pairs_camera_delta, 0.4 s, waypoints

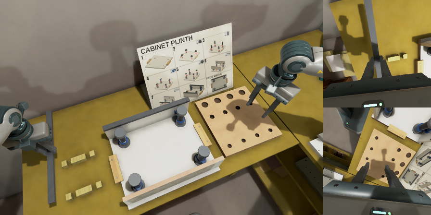R 366 3 750, 1 54 84, -63 -65 43, 60. L -433 168 759, 2 53 85, 95 -28 15, 20. Base. Camera 817, -1 -54 -84

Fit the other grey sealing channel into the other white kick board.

R: position x=+0 y=+0 z=+0 | L: position x=+95 y=-13 z=-56 rotation rx=+0.3 ry=+12.5 rz=+15.3 grip=-20 | base forward=+0 left=+0 turn_left=+0.0
